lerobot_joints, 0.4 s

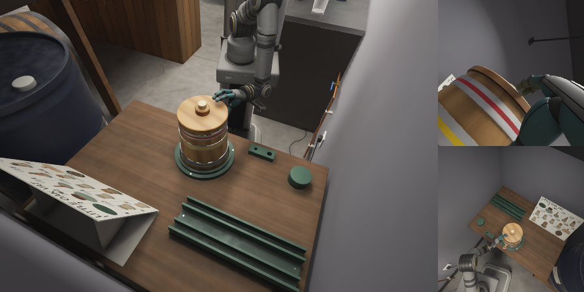R joints -21 42 -1 128 64 -97 -12, 491 -41 984, 62 -66 -42, 32 -27 91, 81, tips 13 -25 95, 18 102 96, 3 103 97. Torso joints 576. Base. Camera 1113 24 1557, -62 -7 -78, -13 99 2
{"j1.pos": -21.2, "j2.pos": 42.2, "j3.pos": -0.6, "j4.pos": 127.5, "j5.pos": 64.1, "j6.pos": -97.4, "j7.pos": -12.0, "grip.pos": 100, "thumb_x.pos": 12.8, "thumb_y.pos": -24.6, "thumb_z.pos": 94.6, "index_x.pos": 18.0, "index_y.pos": 102.3, "index_z.pos": 96.0, "middle_x.pos": 3.5, "middle_y.pos": 102.8, "middle_z.pos": 97.1, "t1.pos": 575.6, "forward.pos": 0.0, "left.pos": 0.0, "turn_left.pos": 0.0}

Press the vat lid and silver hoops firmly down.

{"j1.pos": -18.4, "j2.pos": 41.3, "j3.pos": -8.1, "j4.pos": 136.4, "j5.pos": 46.6, "j6.pos": -94.7, "j7.pos": -6.4, "grip.pos": 100, "thumb_x.pos": 12.4, "thumb_y.pos": -25.1, "thumb_z.pos": 94.9, "index_x.pos": 17.9, "index_y.pos": 101.5, "index_z.pos": 96.8, "middle_x.pos": 3.5, "middle_y.pos": 102.0, "middle_z.pos": 97.8, "t1.pos": 575.6, "forward.pos": 0.0, "left.pos": -0.1, "turn_left.pos": 0.0}
